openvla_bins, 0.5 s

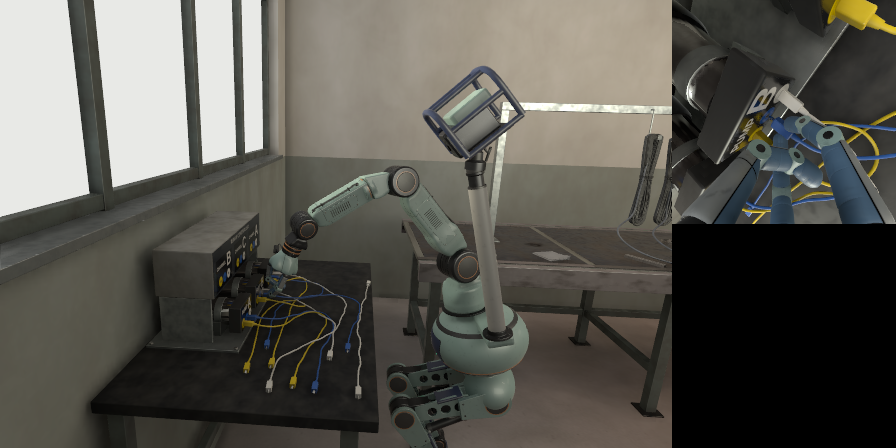R -214 222 1349, -45 87 21, 89 44 9, 19, tips 0 29 102, 12 2 148, -11 2 148. Base. Camera 599, 3 -97 -24

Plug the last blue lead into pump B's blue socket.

118 126 128 128 127 126 8 128 128 128 128 128 128 128 128 128 128 128 128
